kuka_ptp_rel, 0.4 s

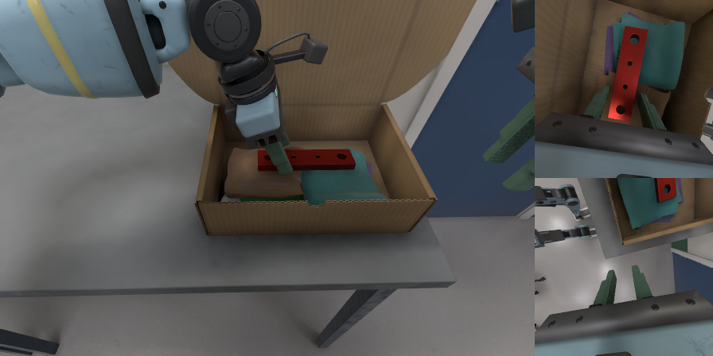R joints 143 59 -80 122 116 -103 -22, 401 -248 154, 0 8 -100, 100 -1 0, 28. L joints 134 19 -93 92 105 -71 -17, 520 -25 56, 1 -35 -94, -100 -2 -1, 52. Torso joints 314. Base. Head 0 50. Camera 220 0 350, 64 0 -77, 0 -100 0

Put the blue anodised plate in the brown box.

L: PTP_REL {A1 1.36, A2 0.98, A3 1.34, A4 0.61, A5 1.24, A6 -2.01, A7 0.09}
